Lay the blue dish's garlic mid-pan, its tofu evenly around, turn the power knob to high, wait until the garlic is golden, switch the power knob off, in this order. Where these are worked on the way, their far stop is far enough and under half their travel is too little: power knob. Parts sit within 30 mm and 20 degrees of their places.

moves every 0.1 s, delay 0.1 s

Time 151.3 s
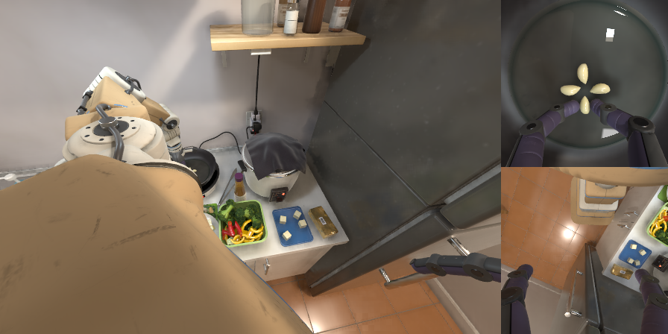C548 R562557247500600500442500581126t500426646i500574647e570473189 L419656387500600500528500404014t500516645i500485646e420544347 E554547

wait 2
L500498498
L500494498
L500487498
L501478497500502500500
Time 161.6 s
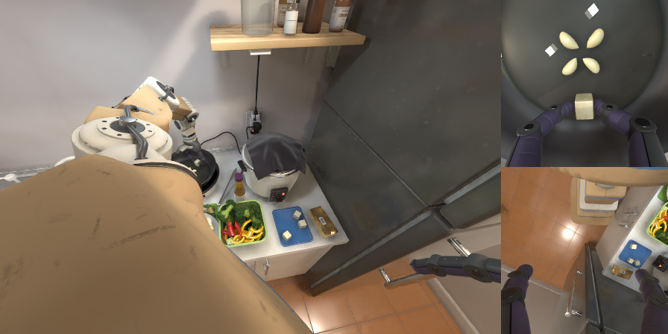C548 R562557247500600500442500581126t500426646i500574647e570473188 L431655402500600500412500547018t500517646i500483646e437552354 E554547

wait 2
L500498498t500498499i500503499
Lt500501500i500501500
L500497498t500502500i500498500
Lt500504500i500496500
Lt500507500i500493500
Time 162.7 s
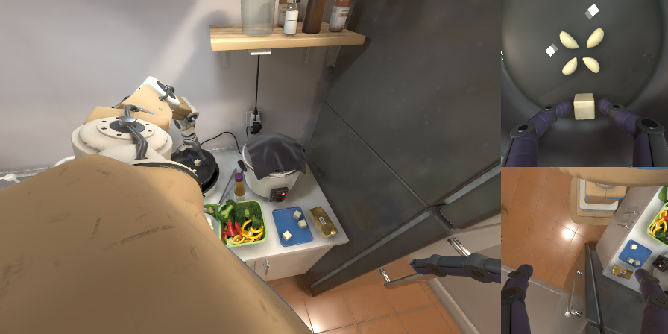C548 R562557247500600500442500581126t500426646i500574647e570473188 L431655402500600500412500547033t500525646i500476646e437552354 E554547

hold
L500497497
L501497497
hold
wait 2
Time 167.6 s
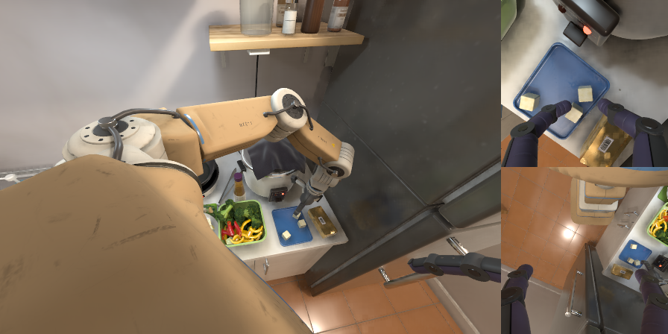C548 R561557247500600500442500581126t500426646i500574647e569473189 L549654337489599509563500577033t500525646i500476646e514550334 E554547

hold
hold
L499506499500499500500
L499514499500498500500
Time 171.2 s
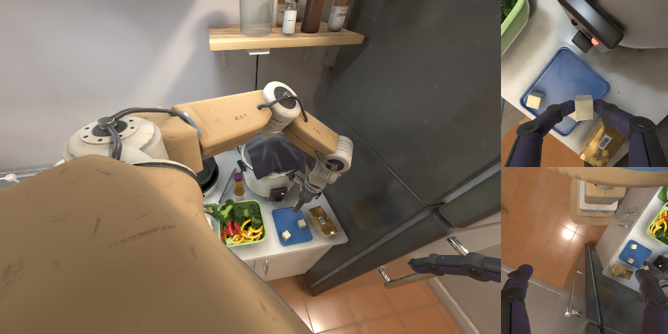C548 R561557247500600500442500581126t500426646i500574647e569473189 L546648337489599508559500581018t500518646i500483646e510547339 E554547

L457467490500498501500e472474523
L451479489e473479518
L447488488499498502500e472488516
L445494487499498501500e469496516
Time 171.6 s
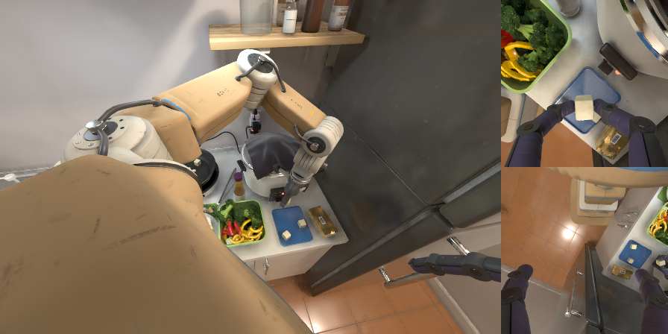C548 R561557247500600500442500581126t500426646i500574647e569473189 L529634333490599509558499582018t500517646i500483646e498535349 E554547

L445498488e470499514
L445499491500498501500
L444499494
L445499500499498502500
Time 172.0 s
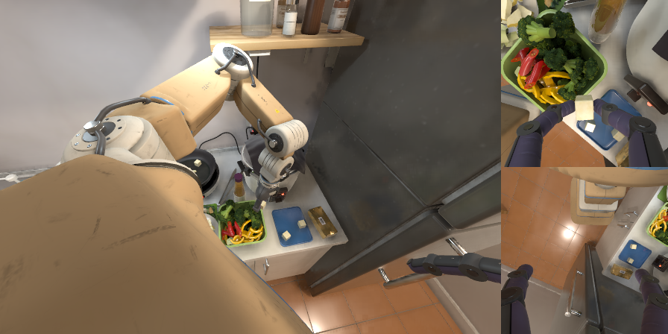C548 R562558248500600500442500581126t500426646i500574647e570473189 L506634329490599508556499583018t500517646i500483646e484535355 E554547

L446498506
L448499513500498501500
L450499519
L453499526
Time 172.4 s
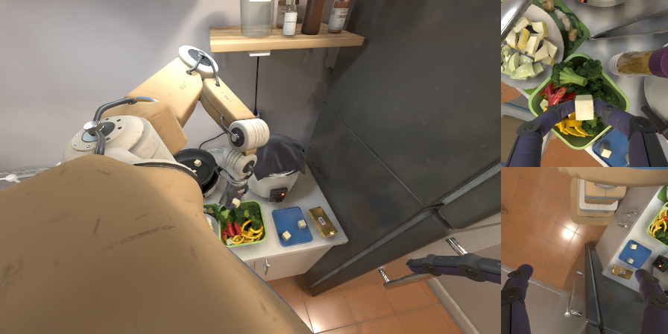C548 R562558248500600500442500581126t500426646i500574647e570473189 L483634332489599507554500584018t500517646i500483646e461537360 E554547

L456498531501499500500
L461498535501498500500
L464499538500498501500
L466499541500498501500
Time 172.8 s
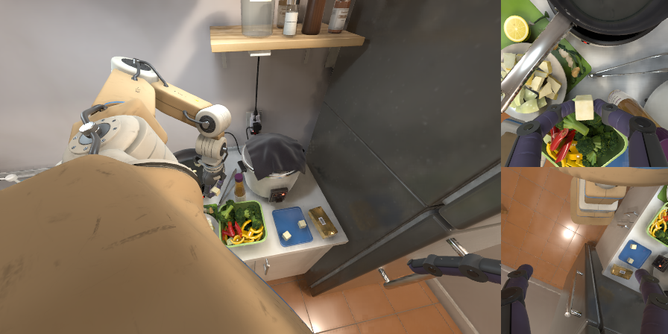C548 R562558247500600500442500581126t500426646i500574647e571473189 L464634345489599507552500585018t500517646i500483646e428541352 E554547

Re499501502 L469498543e473502482
L469498543502499500500
L469501544502498501500
L472511541
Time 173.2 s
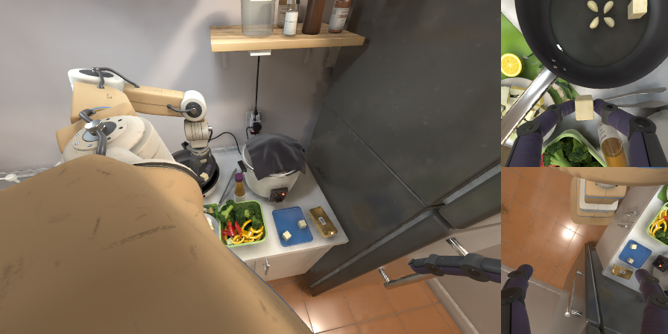C548 R562558247500600500442500581126t500426646i500574647e571473189 L450634364488599506550501587018t500517646i500483646e414542343 E554547

L476521537501499500500
L483529525501498500500
L491533513
L497530505
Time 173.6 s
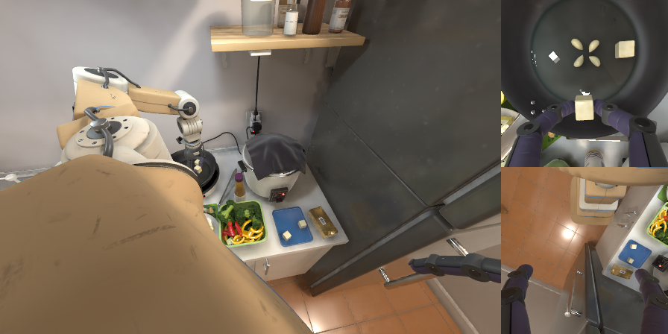C548 R562558247500600500442500581126t500426646i500574647e571473189 L439643379488599505547502588018t500517646i500483646e417542345 E554547

L500523501502500500500
L501515499
L501509498
hold
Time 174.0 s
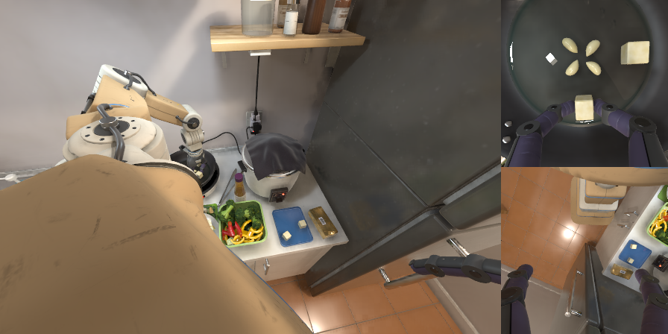C548 R562558247500600500442500581126t500426646i500574647e571473189 L438654381487599506547501588018t500517646i500483646e423544349 E554547

hold
hold
hold
hold
L501498498
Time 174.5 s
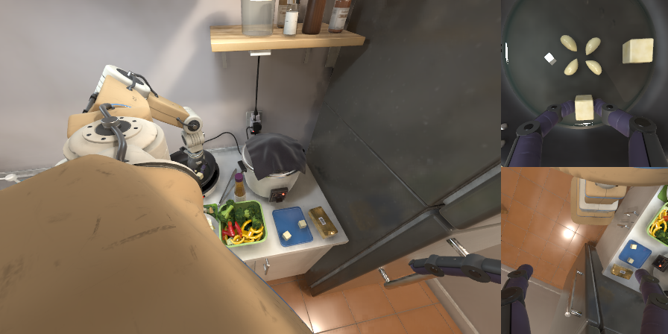C548 R562558247500600500442500581126t500426646i500574647e571473189 L438655381487599506547500588018t500517646i500483646e424544349 E554547

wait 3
Lt500498499i500503499
Lt500501500i500501500
L501497499t500502500i500498500
Lt500504500i500495500
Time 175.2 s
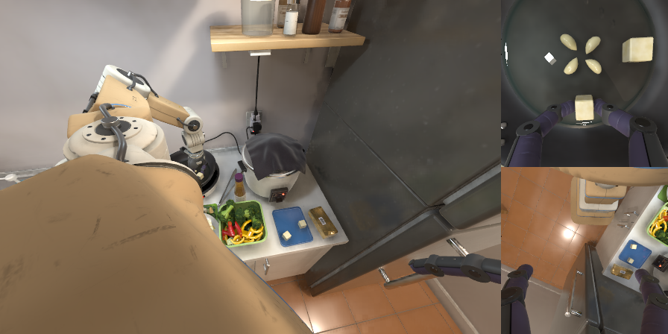C548 R562558247500600500442500581126t500426646i500574647e571473189 L439655381487599506547500588019t500518646i500483646e424544349 E554547

L500497498t500506500i500493500
Li500495500
hold
hold
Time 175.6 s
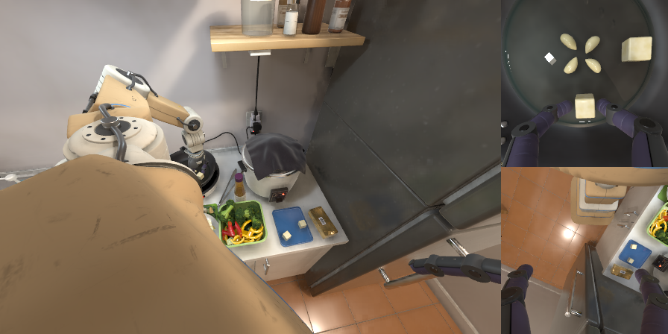C548 R562558247500600500442500581126t500426646i500574647e571473189 L439655380487599506547500588031t500524646i500477646e423544349 E554547

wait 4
L499498498
hold
hold
hold
L500491499
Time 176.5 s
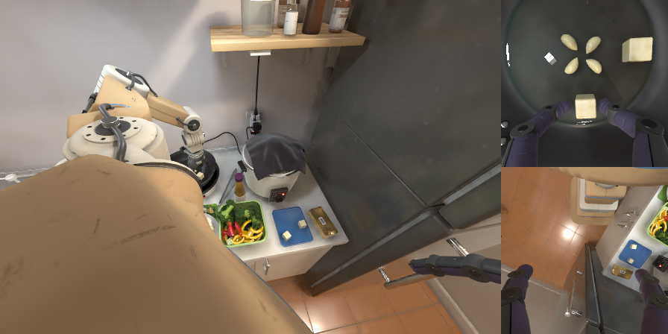C548 R562558247500600500442500581126t500426646i500574647e571473189 L439655380487599506547500588033t500525646i500476646e423544349 E554547

L500482499
L501473497500498500500
L504468493500496499500
L514470481499494499500
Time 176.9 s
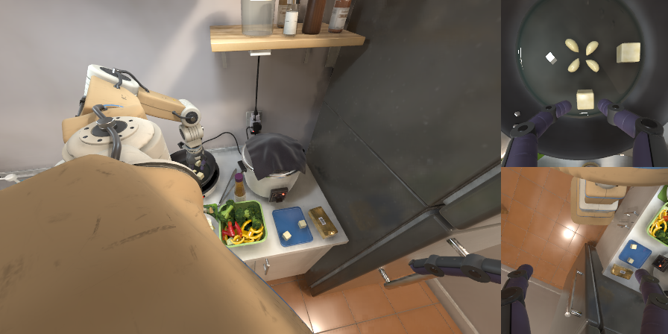C548 R562558247500600500442500581126t500426646i500574647e571473189 L439647380488599506545500589033t500525646i500476646e419543347 E554547

L524476469499493499500
L531483461499493499500
L534490457499493499500
L535493456498492499500
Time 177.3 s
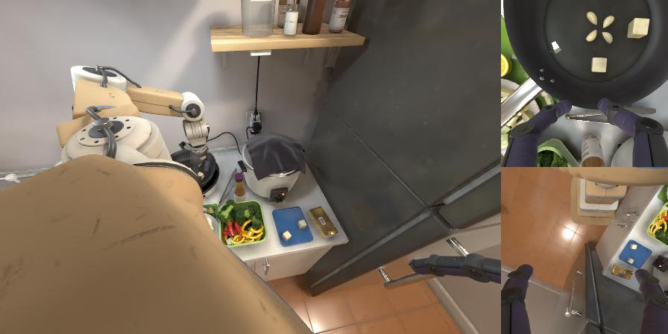C548 R562558247500600500442500581126t500426646i500574647e571473189 L450638367489599505536499593033t500525646i500476646e416541344 E554547

L535494456498492499500
L537494456498492499500
L538494457499493499500
L541495459499493498500
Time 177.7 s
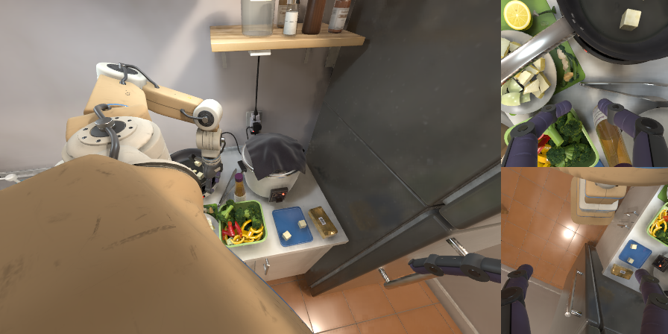C548 R562558247500600500442500581126t500426646i500574647e571473189 L466636349490599503525499597033t500525646i500476646e424542350 E554547

L544496463499492498500
L547498467498492498500e563499516
L547499471498493499500e567492511
L550500477499493499500e567493504
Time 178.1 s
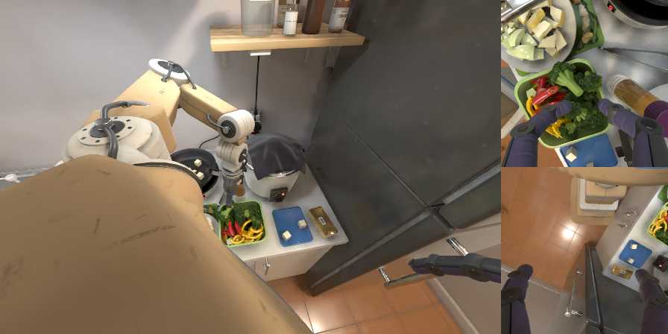C548 R562558247500600500442500581126t500426646i500574647e570473189 L485635335493600501515500599033t500525646i500476646e448543358 E554547

L551501481499492498500e559498497
L552503486500492498500e551501494
L553504490500493498500e548502490
L555505494500493498500
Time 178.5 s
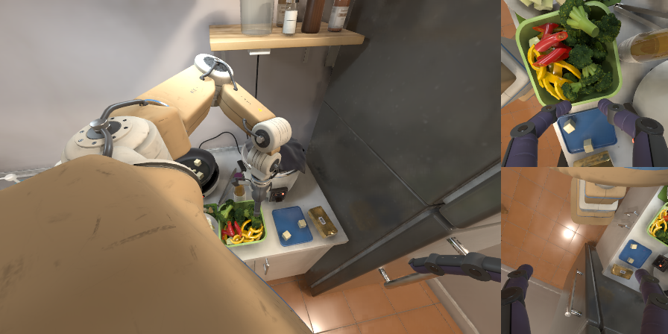C548 R562557247500600500442500581126t500426646i500574647e570473189 L507636328494600500503500600033t500525646i500476646e474540358 E554547

L554505497500493498500
L554506498500493498500
L554507499500492497500
L553510499500492497500
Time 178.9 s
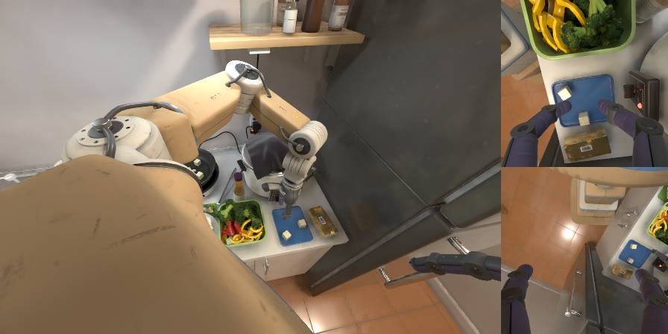C548 R562557248500600500442500581126t500426646i500574647e569473189 L531639327496600499492500600033t500525646i500476646e493542352 E554547

L548513499501493498500
L538519499501493498500
L524525499501493497500
L511524500501494498500
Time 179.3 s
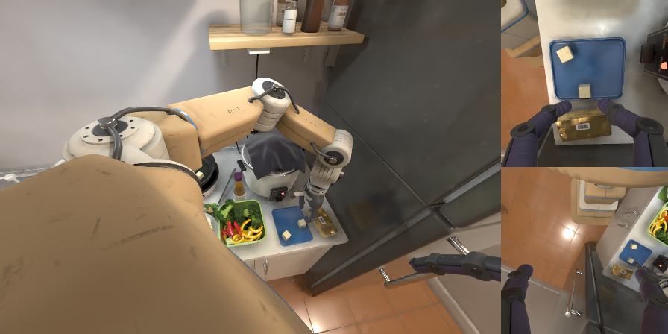C548 R561557247500600500442500581126t500426646i500574647e569473189 L550646327498600499481501598033t500525646i500476646e507548342 E554547

L503520500501496498500
L500511500501498498500
hold
hold
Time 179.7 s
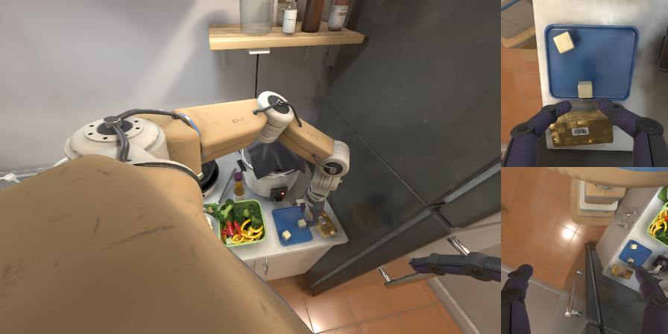C548 R561557247500600500442500581126t500426646i500574647e569473189 L553654327500600500476500597033t500525646i500476646e509554338 E554547

L498499499
L498500499
L499506499
L499514499
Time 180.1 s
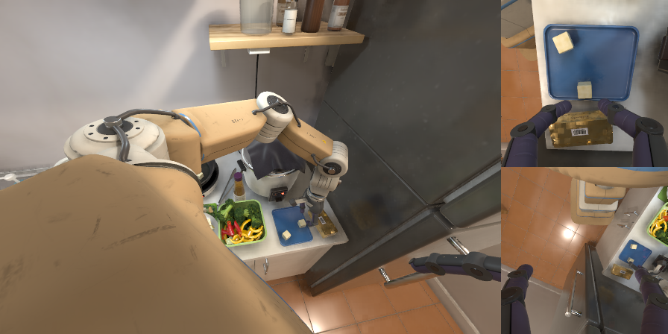C548 R561557247500600500442500581126t500426646i500574647e569473189 L552654327500600500476500597033t500525646i500476646e509554339 E554547

L499520499
L499523499
L499521499
L499517499
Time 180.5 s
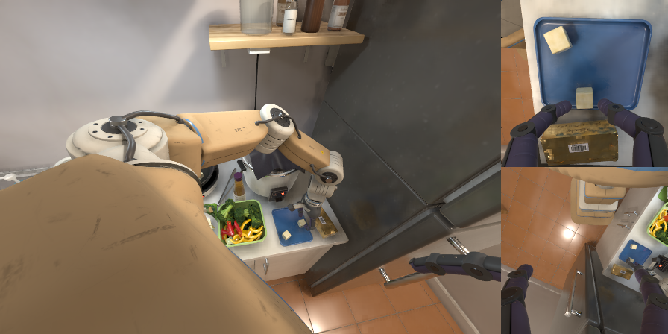C548 R561557247500600500442500581126t500426646i500574647e569473189 L552664327500600499476500597033t500525646i500476646e510560335 E554547

L499511499
L499506499
hold
L499500499
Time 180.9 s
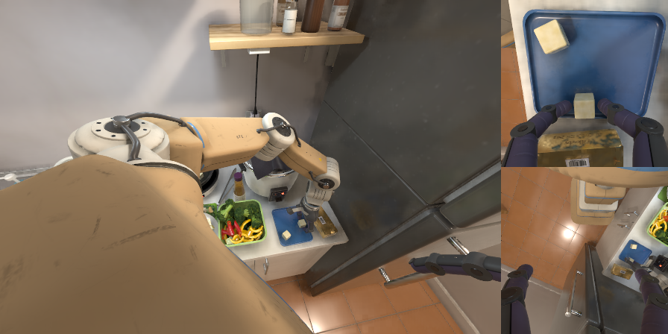C548 R561557247500600500442500581126t500426646i500574647e569473189 L552669327500600500476500597033t500525646i500476646e510564333 E554547

hold
hold
Lt500495500i500504500
hold
Lt500495500i500504500
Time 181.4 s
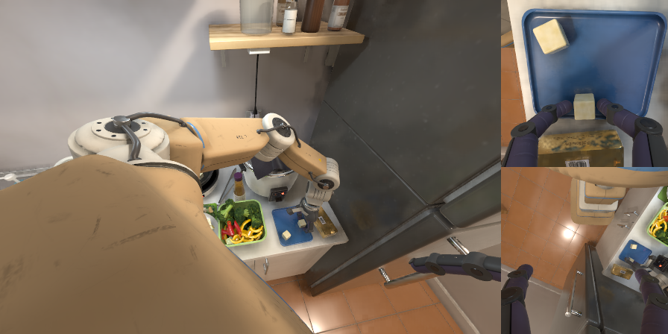C548 R561557247500600500442500581126t500426646i500574647e569473189 L552669327500600500476500597029t500523646i500477646e510564333 E554547

Lt500495500i500504500
Lt500495500i500504500
Lt500499500i500501500
Lt500497498i500506498
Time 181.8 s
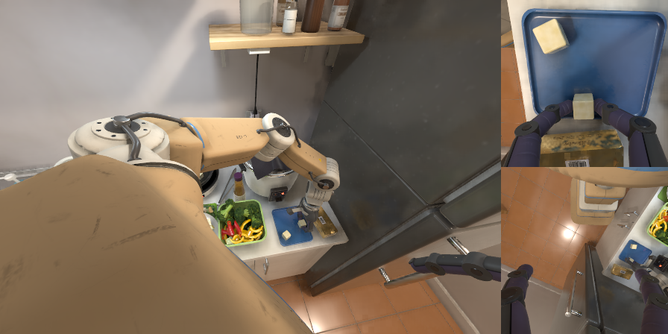C548 R561557247500600500442500581126t500426646i500574647e569473189 L552669328500600500476500597022t500518647i500480647e510564333 E554547

Lt500496498i500507498
Lt500495498i500508498
L499498499i500507498
hold
Lt500495499
hold
